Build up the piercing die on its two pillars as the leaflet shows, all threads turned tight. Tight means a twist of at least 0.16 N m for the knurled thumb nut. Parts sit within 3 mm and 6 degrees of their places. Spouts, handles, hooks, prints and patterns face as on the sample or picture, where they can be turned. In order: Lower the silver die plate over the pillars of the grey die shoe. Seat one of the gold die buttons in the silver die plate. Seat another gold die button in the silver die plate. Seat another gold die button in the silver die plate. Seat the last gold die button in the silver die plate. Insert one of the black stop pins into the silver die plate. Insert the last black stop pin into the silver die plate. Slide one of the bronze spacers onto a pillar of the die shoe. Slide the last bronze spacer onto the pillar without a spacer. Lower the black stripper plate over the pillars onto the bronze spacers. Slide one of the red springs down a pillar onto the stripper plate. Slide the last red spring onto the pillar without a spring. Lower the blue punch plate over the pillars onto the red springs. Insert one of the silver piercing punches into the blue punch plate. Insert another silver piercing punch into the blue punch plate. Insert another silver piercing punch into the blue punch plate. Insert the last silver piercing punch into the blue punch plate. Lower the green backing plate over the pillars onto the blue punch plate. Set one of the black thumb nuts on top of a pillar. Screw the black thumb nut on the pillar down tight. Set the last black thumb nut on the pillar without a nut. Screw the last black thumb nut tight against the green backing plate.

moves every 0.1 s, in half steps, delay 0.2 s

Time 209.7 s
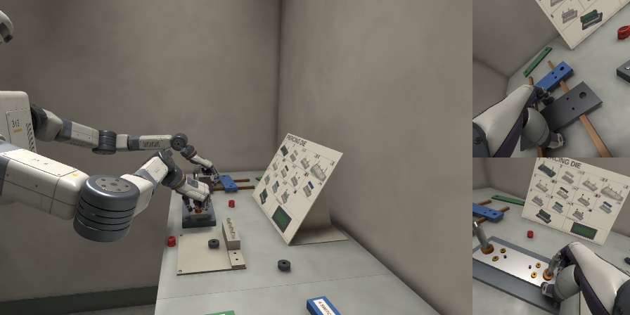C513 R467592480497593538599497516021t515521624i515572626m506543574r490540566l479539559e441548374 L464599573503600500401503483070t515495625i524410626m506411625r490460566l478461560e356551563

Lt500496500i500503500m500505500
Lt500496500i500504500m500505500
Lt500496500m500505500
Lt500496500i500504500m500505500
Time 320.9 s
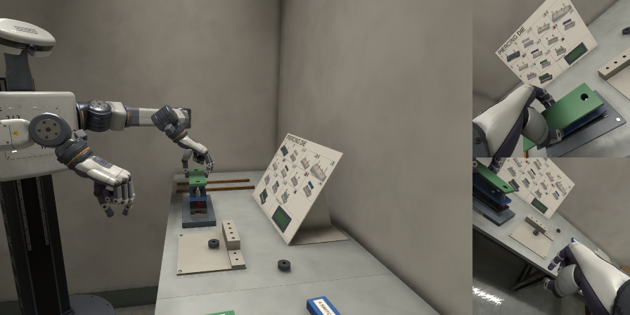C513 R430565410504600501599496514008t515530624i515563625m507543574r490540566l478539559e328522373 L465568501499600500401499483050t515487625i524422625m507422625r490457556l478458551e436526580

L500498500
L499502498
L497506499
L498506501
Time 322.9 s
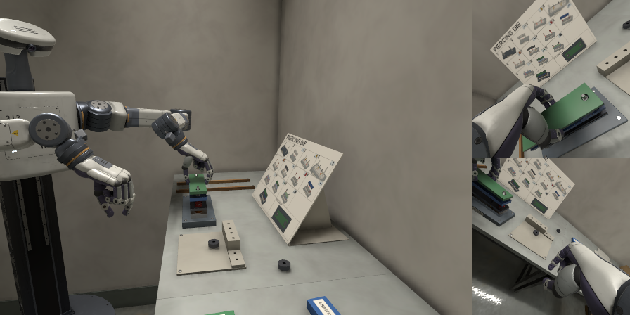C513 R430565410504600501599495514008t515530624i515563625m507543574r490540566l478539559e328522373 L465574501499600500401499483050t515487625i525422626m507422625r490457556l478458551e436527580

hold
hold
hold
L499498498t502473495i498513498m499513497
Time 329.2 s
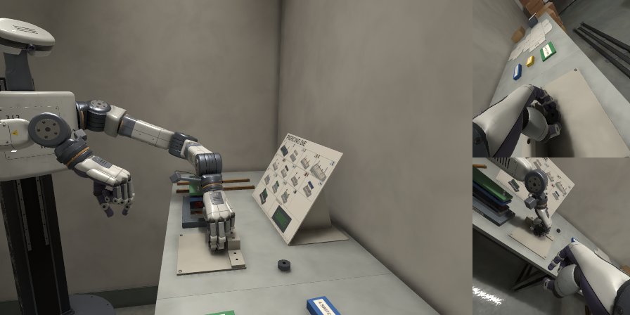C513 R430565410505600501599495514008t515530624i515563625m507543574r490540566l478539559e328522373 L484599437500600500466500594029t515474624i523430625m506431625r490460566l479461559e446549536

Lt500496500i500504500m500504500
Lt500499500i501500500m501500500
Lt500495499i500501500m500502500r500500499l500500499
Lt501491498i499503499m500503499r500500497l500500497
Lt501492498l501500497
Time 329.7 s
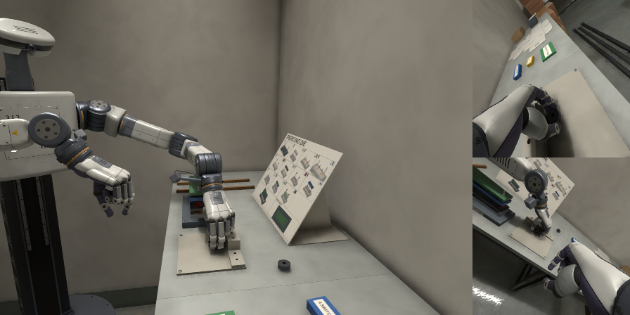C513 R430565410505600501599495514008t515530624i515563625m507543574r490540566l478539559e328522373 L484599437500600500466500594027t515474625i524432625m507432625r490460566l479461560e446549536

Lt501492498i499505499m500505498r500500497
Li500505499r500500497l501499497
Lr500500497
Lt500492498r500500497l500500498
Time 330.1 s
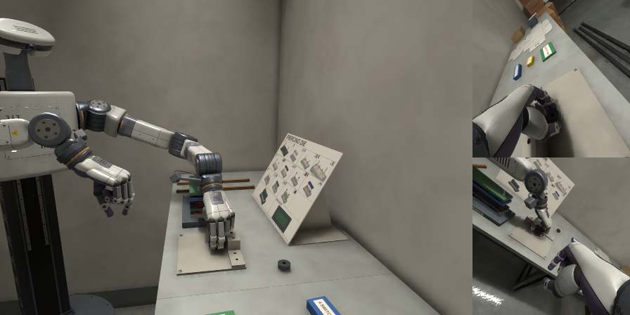C513 R430565410505600501599495514008t515530624i515563625m507543574r490540566l478539559e328522373 L484599437500600500466500594025t515472624i523432625m507432625r490460562l479460556e446549536

L500498500r500500497l500500498
L500492500
L499480503r500499498l500499498e504486507
L493466517
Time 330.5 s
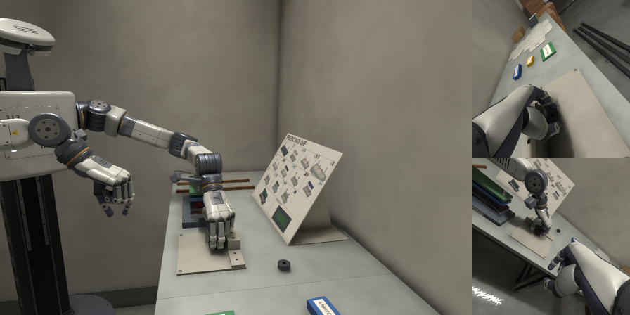C513 R430565410505600501599495514008t515530624i515563625m507543574r490540566l478539559e328522373 L484599437500600500466500594025t515472624i524433625m507432625r490460559l479460553e446549536

L486454536
L478444562500502500500t501492498r499499499l500499499
L471436581
L467436593
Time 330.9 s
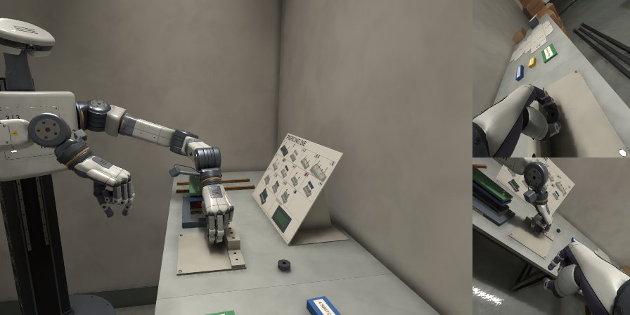C513 R430565410505600501599495514008t515530624i515563625m507543574r490540566l478539559e328522373 L482591442500600500466500594025t515472624i524433625m507432625r490459557l479459552e447545543

L464436596r500499499
L464438596
L465438593
L465436593
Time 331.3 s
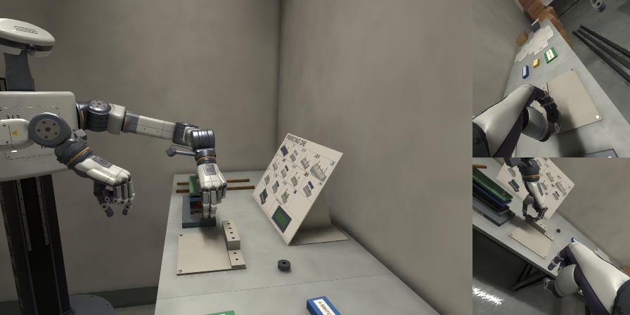C513 R430565410505600501599495515008t515530624i515563625m507543574r490540566l478539559e328522373 L475579460500600500466500594025t515472624i524433625m507432625r490458556l478458551e444538561

L466438589
L472452574
L479468557
L490492533
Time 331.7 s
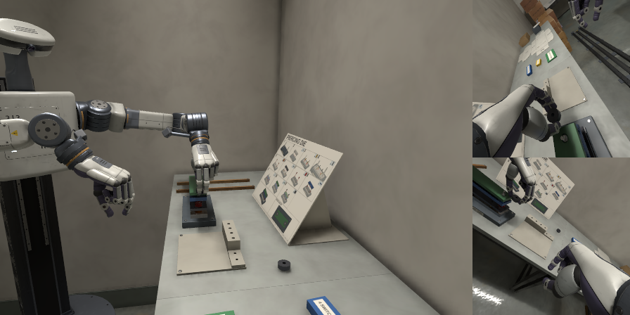C513 R430565410505600501599495515008t515530624i515563625m507543574r490540566l478539559e328522373 L469568476500600500466500594025t515472624i524433625m507432625r490458556l478458551e437528577

L496508514
L499514503
hold
hold
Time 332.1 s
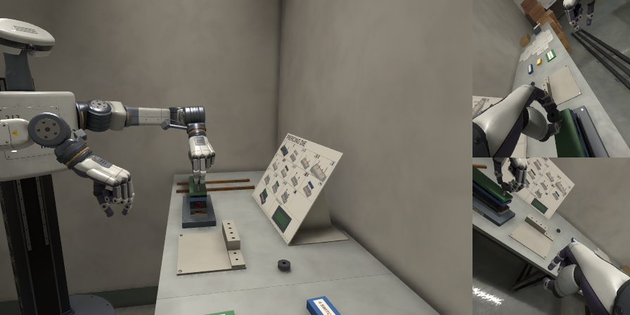C513 R430565410505600501599495514008t515530624i515563625m507543574r490540566l478539559e328522373 L467567481500600500467500594025t515472624i524433625m507432625r490458556l478458551e435526581

hold
L501502502
L501508504
L501510504
L501510502
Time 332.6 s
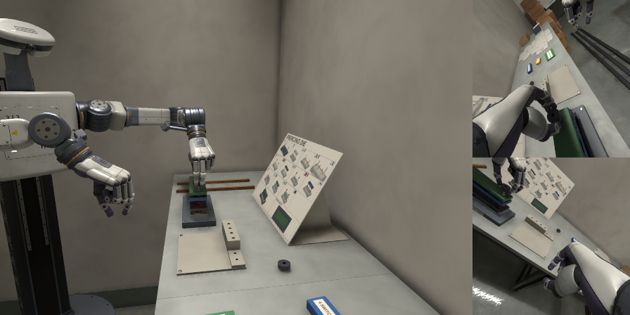C513 R430565410505600501599495514008t515530624i515563625m507543574r490540566l478539559e328522373 L467568481500600500467500594025t515472624i524433625m507432625r490458556l478458551e434526582

L500510500
L500510500
hold
hold
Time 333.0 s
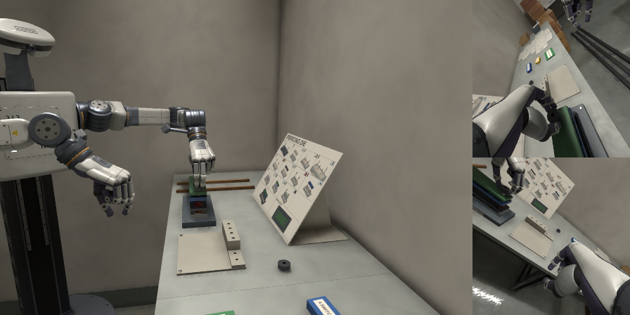C513 R430565410505600501599495514008t515530624i515563625m507543574r490540566l478539559e328522373 L468570481500600500467500594025t515472624i524433625m507432625r490458556l478458551e434526582

hold
Lt501494499i499503499m500504499
L500500500t500498500i500501500m500501500
Lt500501500i500499500m500499500
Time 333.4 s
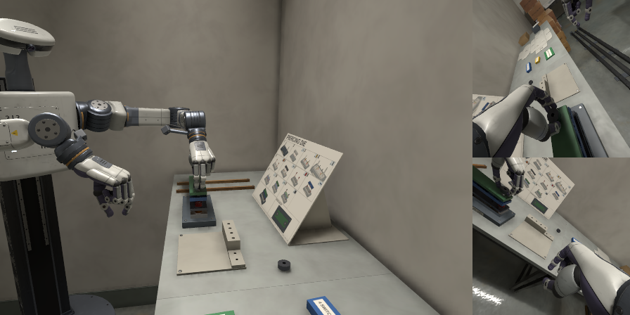C513 R430565410505600501599495514008t515530624i515563625m507543574r490540566l478539559e328522373 L468571481500600500467500594025t516472624i524433625m507432625r490458556l478458551e434526582

Lt500503500i500497500m500497500
Lt500505500i500495500m500495500
Lt499508500i500493500m500493500r500500503l501502502
Li500495500m500495500r500501504l501502503
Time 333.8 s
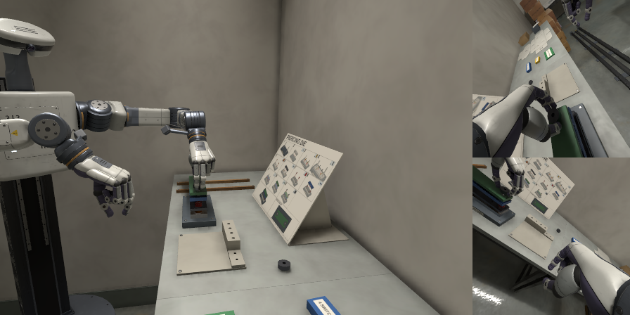C513 R430565410505600501599495514008t515530624i515563625m507543574r490540566l478539559e328522373 L468571481500600500467500594034t516477624i524428625m507428625r490458556l478458551e434526582

Li500498500r500502507l500502506
Lt500501500r500501505
Lr500501504
L503500497r500500502l501500502
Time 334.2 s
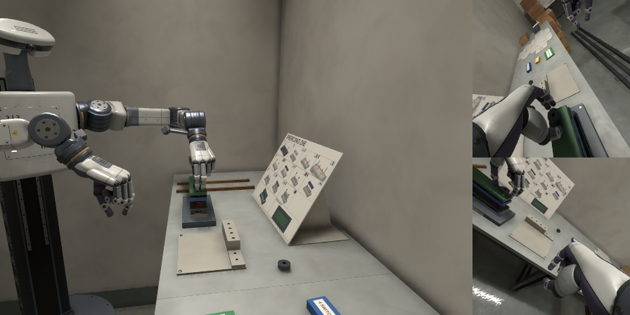C513 R430565410505600501599495514008t515530624i515563625m507543574r490540566l478539559e328522373 L468571481500600500467500594042t515482624i524425625m507424625r490460563l478461557e434526582

L522504484500498500500r500500502
L541506470500496500500l500500502
L543506459500494500500l500500501
L527502453e526520456
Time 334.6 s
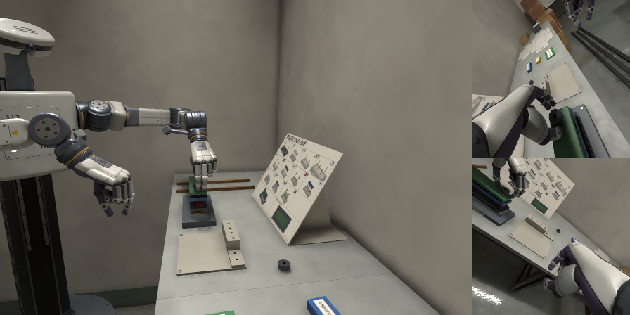C513 R430565410505600501599495514008t515530624i515563625m507543574r490540566l478539559e328522373 L472571478499600500465499594045t515485625i524425625m507424625r490460566l479461559e436528579

L502500453499496498500
L478500459499496498500t503493500
L458500476500494500500t506493500
L449500498t510495500
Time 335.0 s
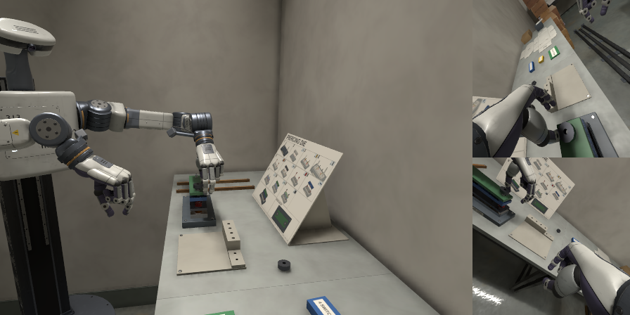C513 R431565410504600501599496515008t515530624i515563625m507543574r490540566l478539559e328522373 L474572471500600500463500593044t507483624i524425625m507424625r490460566l479461559e440531572

L458502526500494500500t511502501
L477504545500494500500t508507501
L505504549500494500500t504509501
L526504542500494500500t499511501
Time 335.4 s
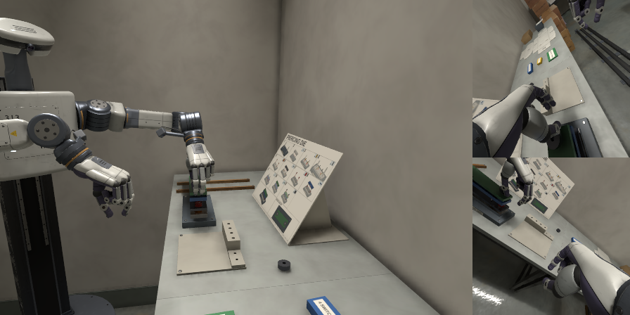C513 R430565409505600501599495514008t515530624i515563625m507543574r490540566l478539559e328522373 L467571473500600500460500592034t521473623i524425625m507424625r490460566l479461559e438529576

L542504520500494500500t495510501
L549502501t493507501
L540502474500496500500t492500500
L523502459500496500500t490493500
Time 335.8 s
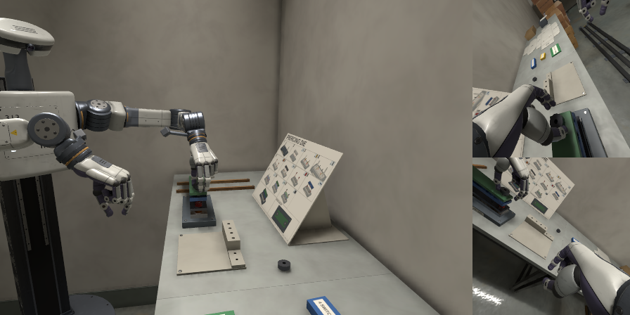C513 R430565410505600501599495515008t515530624i515563625m507543574r490540566l478539559e328522373 L472572478500600500457500590052t523491625i524425625m507424625r490460566l479461559e437528578

L496500455500496500500t492487500
L471500461500496500500t498484500
L455500483499494498500t505485500
L449500504t511490500
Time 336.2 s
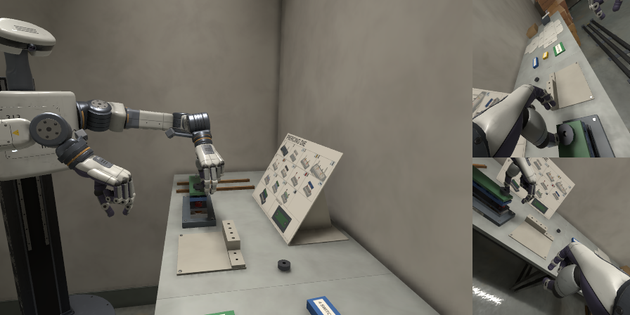C513 R431565410504600501599496515008t515530624i515563625m507543574r490540566l478539559e328522373 L473572471500600500455500589041t502481623i524425625m507424625r490460566l479461559e440532572

L462502531500494500500t513499501
L483504545501494502500t511508502
L512506549501492502500t506513503
L534506540t500517503
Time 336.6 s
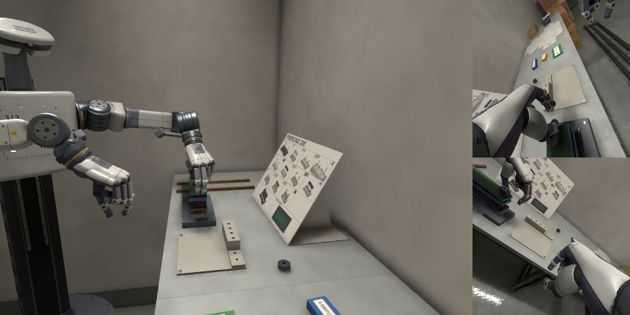C513 R430565409505600501599495514008t515530624i515563625m507543574r490540566l478539559e328522373 L467571473500600500452500588027t520466622i524425625m507424625r490460566l479461559e438530576

L548506518500494500500t493518503
L552506498t487516502
L541506476499496498500t484506500
L521504460499496498500t485493500
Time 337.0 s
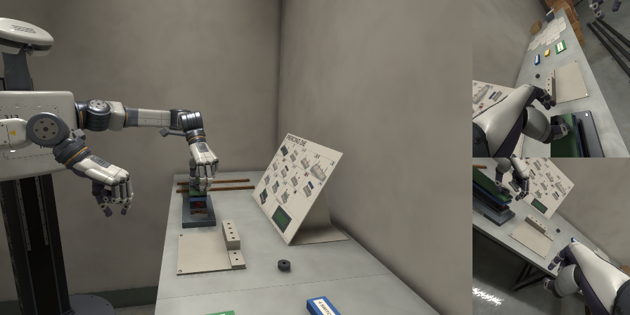C513 R430565410505600501599495515008t515530624i515563625m507543574r490540566l478539559e328522373 L473572477499600500449500586055t528495625i524425625m507424625r490460566l479461559e437529577

L488502458500496500500t490486500
L466500465500496500500t498483500
L452500488500494500500t507482500
L451500510t515485501
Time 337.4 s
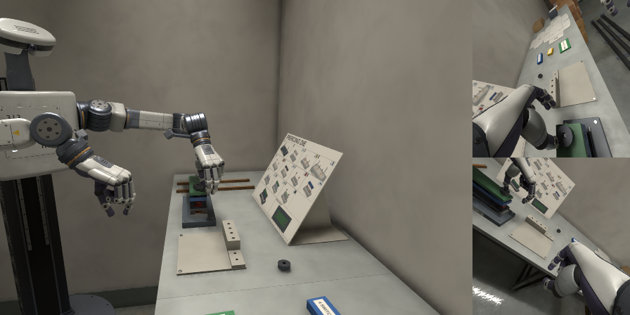C513 R431565410504600501599496515008t515530624i515563625m507543574r490540566l478539559e328522373 L474572472500600500447500585051t498490622i524425625m507424625r490460566l479461559e440532572

L462502531500494500500t518494502
L480502542500494500500t517507504
L508508546501492502500t515517505
L531508536501492502500t512527507
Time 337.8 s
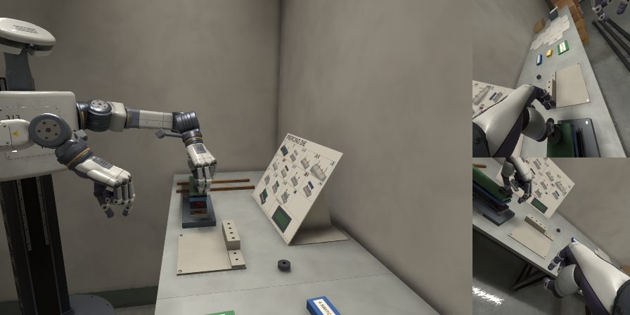C513 R430565409505600501599495514008t515530624i515563625m507543574r490540566l478539559e328522372 L469571474501600500445501584017t512457618i524425625m507424625r490460566l479461559e438530576

L541508516t507535508
L537508497503494501500t499541507e513504481
L517510475503494501500t496543505e520514464
L500514466t495541502
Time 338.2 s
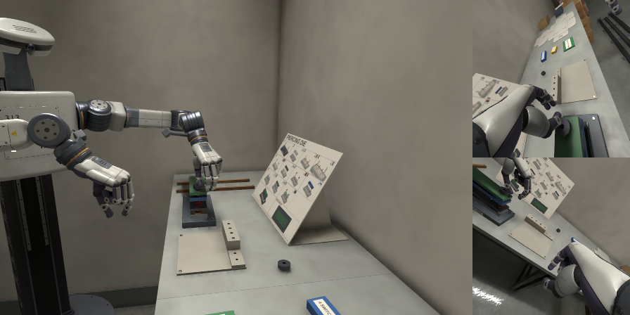C513 R430565410505600501599495514008t515530624i515563625m507543574r490540566l478539559e328522373 L476571475500600499441501581029t527468622i524425625m507424625r490460566l479461559e438529576

L474516471503496501500t493536500
L455516483503496501500t494530498
L442516510500496500500t496526498
L449512537500496500500
